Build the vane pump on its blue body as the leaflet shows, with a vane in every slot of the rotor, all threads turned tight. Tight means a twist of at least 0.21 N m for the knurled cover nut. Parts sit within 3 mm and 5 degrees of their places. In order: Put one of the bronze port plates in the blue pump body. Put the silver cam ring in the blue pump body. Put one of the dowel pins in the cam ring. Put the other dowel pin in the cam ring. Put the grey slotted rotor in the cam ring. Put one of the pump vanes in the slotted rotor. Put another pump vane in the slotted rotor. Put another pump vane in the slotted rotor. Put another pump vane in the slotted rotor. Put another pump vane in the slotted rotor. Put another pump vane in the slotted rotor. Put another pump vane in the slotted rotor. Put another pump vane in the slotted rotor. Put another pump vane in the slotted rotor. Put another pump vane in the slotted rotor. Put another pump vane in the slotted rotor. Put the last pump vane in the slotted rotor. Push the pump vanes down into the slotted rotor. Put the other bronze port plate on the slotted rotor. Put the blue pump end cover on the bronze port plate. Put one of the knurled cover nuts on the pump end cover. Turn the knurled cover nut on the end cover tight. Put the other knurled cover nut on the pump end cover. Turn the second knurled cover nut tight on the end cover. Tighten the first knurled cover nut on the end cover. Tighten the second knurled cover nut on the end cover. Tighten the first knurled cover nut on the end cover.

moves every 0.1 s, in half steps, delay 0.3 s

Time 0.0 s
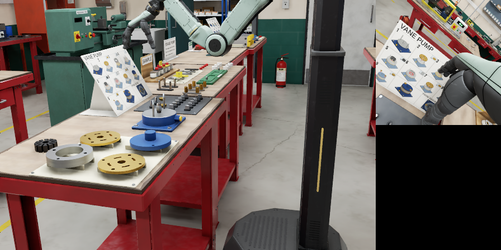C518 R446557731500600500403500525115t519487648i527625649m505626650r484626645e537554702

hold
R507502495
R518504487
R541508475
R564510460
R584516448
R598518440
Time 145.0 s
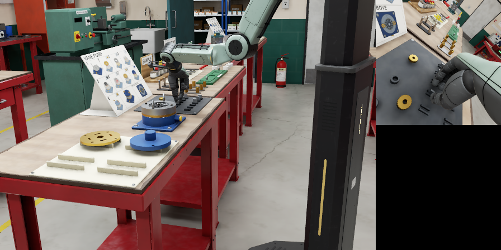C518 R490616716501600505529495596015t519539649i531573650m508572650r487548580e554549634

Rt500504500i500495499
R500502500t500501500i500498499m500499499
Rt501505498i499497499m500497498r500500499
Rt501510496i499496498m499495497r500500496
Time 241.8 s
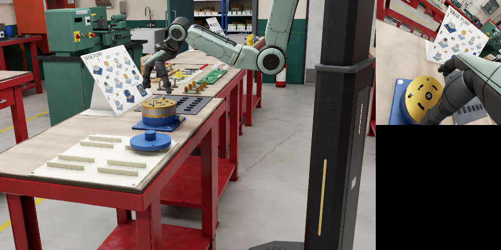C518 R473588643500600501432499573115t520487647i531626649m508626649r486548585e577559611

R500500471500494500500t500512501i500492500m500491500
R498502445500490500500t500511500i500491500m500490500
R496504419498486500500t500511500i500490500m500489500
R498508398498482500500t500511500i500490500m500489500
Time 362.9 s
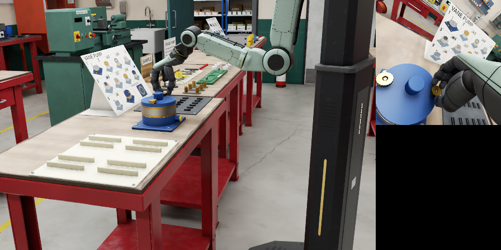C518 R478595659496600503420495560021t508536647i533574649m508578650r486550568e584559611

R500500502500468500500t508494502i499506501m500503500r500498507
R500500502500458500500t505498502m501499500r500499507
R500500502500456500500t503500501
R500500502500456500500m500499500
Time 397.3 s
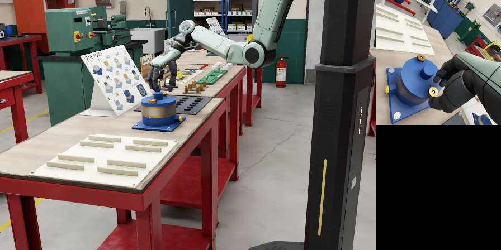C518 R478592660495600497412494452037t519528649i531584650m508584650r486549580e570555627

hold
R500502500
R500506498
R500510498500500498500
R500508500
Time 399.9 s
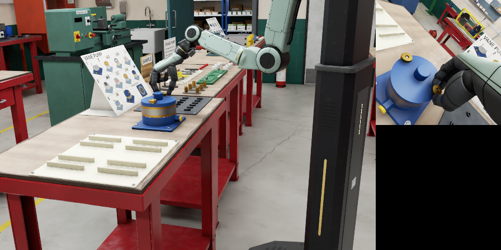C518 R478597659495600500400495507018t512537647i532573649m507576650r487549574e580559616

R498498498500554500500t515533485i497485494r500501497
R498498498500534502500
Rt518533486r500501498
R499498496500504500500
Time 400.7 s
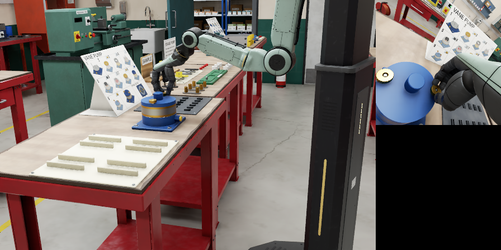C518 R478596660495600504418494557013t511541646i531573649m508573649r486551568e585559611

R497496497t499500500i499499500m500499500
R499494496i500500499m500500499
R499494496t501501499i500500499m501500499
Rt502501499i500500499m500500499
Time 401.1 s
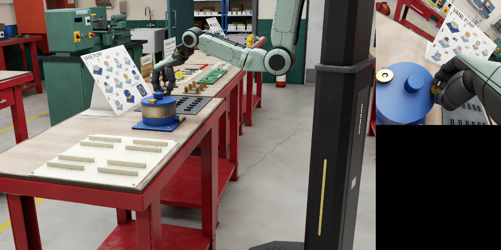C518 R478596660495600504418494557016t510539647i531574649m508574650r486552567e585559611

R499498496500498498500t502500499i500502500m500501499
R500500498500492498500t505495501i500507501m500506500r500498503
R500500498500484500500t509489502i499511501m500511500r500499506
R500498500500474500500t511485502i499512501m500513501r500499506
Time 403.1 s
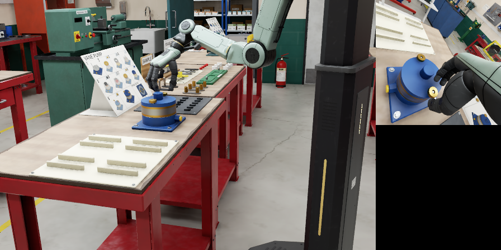C518 R478592660495600498412495452046t520524648i531588650m508588649r487549579e570555627

R502490500t500498500i500502500m500502500
R503476497502504500500t500495500i500506500m500506500
R509452494502512500500t500493500i500507500m500507500
R518432490500522500500
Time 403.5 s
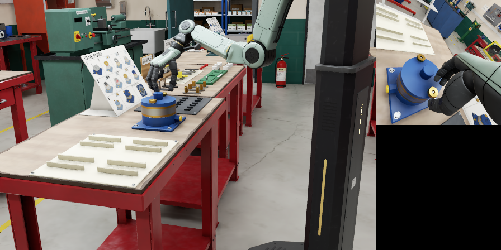C518 R478592660495600498412494452046t520524648i531588650m508588649r487549579e570555627

R531420483498534500500
R536418480498540500500
R531434483500534498500
R520458489500522498500
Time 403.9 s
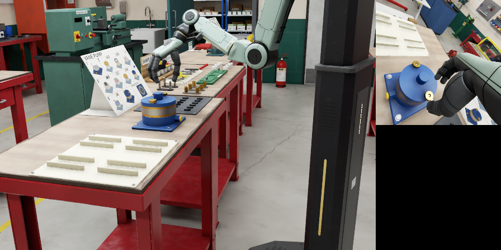C518 R481580658495600499407495464059t520517648i531595650m508595650r487549579e572556625

R509482496500512498500
hold
R498500500
hold
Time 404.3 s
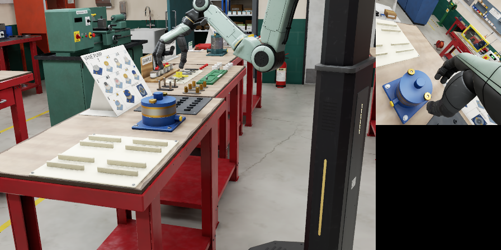C518 R487567655494600500401494485060t520517648i531595650m508596649r487549579e576558621

hold
hold
hold
hold
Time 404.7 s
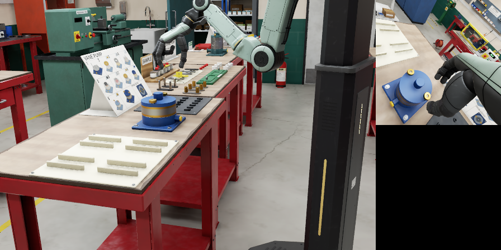C518 R487567655495600500401495486060t520517648i531595650m508596649r487549579e576558620

hold
hold
hold
hold
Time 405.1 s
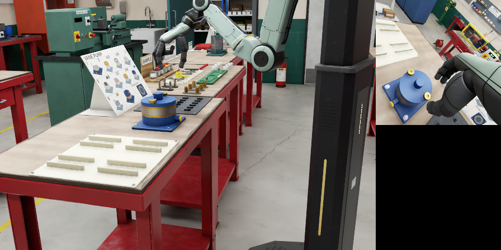C518 R487567655495600500401495486060t520517648i531595650m508596649r487549579e576558620

hold
hold
hold
hold
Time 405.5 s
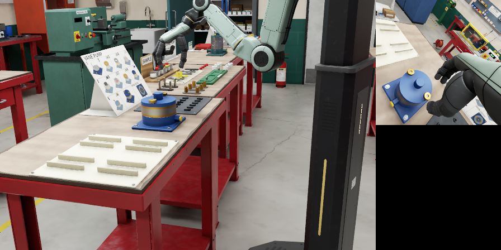C518 R487567655495600500401495486060t520517648i531595650m508596649r487549579e576558620

done
